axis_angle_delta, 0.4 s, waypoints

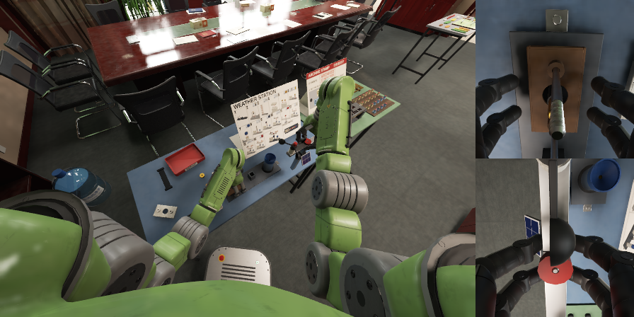R 575 -246 273, 0 0 -100, 78 63 0, 16, tips 19 -15 145, 18 17 145, -18 17 145, -18 -16 145. L 452 61 40, -1 1 -100, 78 63 0, 72, tips 18 44 146, 18 -44 146, -18 -44 146, -18 44 147. Base. Camera 106 6 808, 56 6 -83, 10 -99 0

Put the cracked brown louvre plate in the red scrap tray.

right position: 0.0 0.0 0.1; gripper: 0.2; thumb: 0.0 3.8 -2.6; index: -0.1 -5.3 -4.8; middle: -0.1 -5.2 -4.2; ring: -0.1 5.1 -4.3
left position: 0.0 0.1 -0.9; rotation: -0.22 -0.95 0.22 0.7; gripper: 3.9; thumb: 0.0 -1.2 -0.1; index: 0.0 1.4 -0.1; middle: 0.0 1.4 -0.1; ring: 0.0 -1.4 -0.1
base: 0.0 0.0 0.0
